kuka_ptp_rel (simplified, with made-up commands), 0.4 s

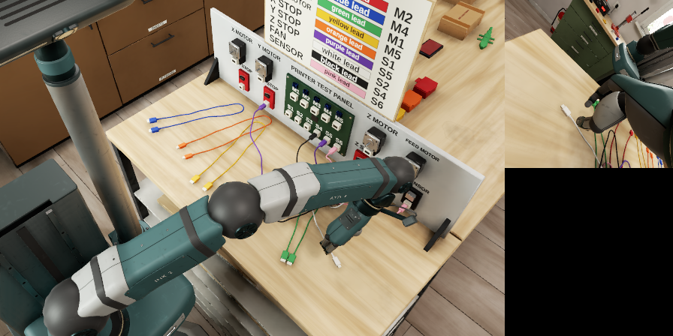R joints -69 60 49 108 167, 263 512 61, -13 4 -99, -18 -98 -2, 14, tips 15 27 124, 15 67 126, 6 44 74. Torso joints 610. Base. Camera 503 21 1009, -45 42 -78, 69 72 -1

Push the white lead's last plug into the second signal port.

PTP_REL {A1 -0.20, A2 1.22, A3 -1.69, A4 1.22, A5 1.97}
GRIP(13.9)
